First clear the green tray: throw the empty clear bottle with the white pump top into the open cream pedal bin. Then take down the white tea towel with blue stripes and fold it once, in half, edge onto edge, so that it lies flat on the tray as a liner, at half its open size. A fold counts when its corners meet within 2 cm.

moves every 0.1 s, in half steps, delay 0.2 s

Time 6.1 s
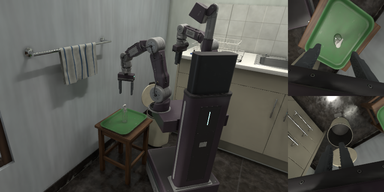C524 R574601634499599517421510439017e612552574 L477648578501600500402501522072e521551543

R546498514514472497500 L496542509501528502500
R543498513512474498500 L498538505501524502500
R538500512511476499500 L500530504501520502500
R527500508508484498500 L499520503502514499500
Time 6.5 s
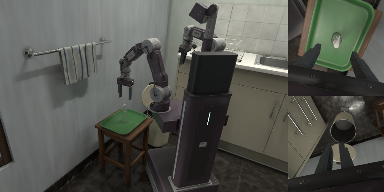C524 R583601637495596526436517425017e619550567 L475658581500600500410500544072e515554548

R518498504505490497500 L500512500502508499500
L500506500
hold
hold
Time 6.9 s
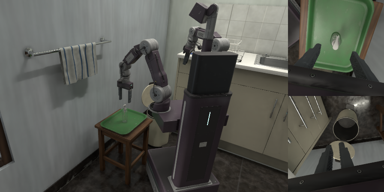C524 R589601639492595531447522418017e622549562 L475663582501600500416500554072e512555550

L500498500
L500500500
L500510500
L502526499498500501500
L502550499
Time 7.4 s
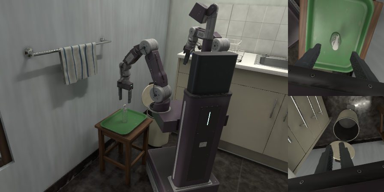C524 R589601639493595531447523418017e622549562 L474664582500600501416500554072e512555551

L502572499
L501584497500502500500
L501584497501502502484
L502574499501500502500
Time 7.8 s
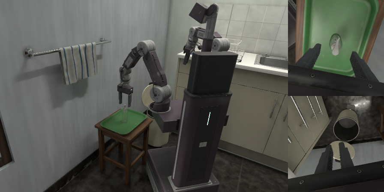C524 R589601639492595531447523418017e622549562 L475674582500600500416500554072e507559555

L500558500
L500540500
L502522499
L502508499
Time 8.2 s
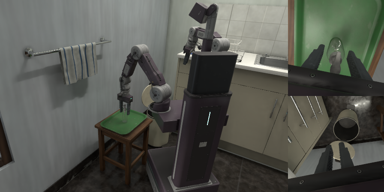C524 R589601639493595531447523418017e622549562 L475691582500600499416500554056e498567562

hold
hold
L500498500500500500481
hold
hold
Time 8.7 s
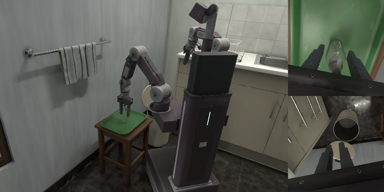C524 R589601639493595531447523418017e622549562 L475694582500600500416500554056e497569564

hold
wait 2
L502496499500500500496
L502478499
L502456499
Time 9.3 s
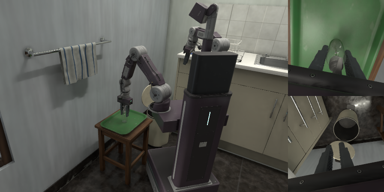C524 R589601639493595531447523418017e622549562 L475694582500600500416500554039e497569564

L502446499
L502450499
L500468500
hold
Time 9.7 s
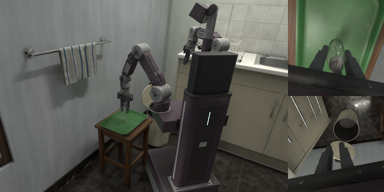C524 R589601639493595531447523418017e622549562 L475685582500600500416500554039e501564560

hold
hold
L507496510
L517492523503500501500
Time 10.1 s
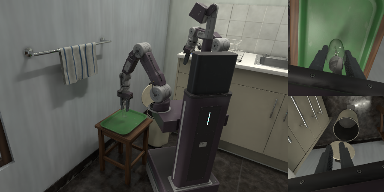C524 R589601639493595531447523418017e622549562 L475683582500600500416500554039e503562559

L529488541504502500500
L540484558506502499500
L548478574506500499500
L556474584508500498500
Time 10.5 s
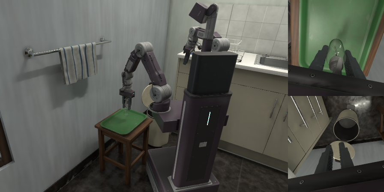C524 R589601639493595531447523418017e622549562 L479681588500600501416499555039e505562560

L560474588508502498500
L561474590508502498500
L559474591511500499500
L559476591510500497500
